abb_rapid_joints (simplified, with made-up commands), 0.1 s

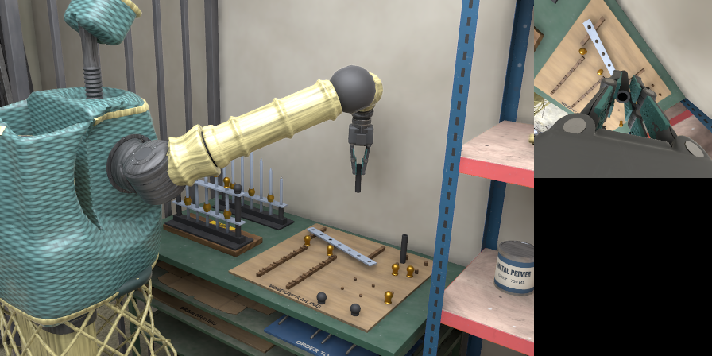R joints 121 39 49 86 -64 -74 -1, 846 -296 306, 0 0 -100, 58 -81 0, 16. Torso joints 775. Base. Camera -709 -1331 915, 69 65 -33, 69 -73 0
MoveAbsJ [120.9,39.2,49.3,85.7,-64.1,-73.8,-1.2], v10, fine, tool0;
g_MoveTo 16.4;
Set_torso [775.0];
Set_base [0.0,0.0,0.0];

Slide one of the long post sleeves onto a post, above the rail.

MoveAbsJ [121.7,36.3,50.0,88.2,-62.6,-73.0,1.2], v400, fine, tool0;
g_MoveTo 0.3;
Set_base [0.1,0.0,0.0];
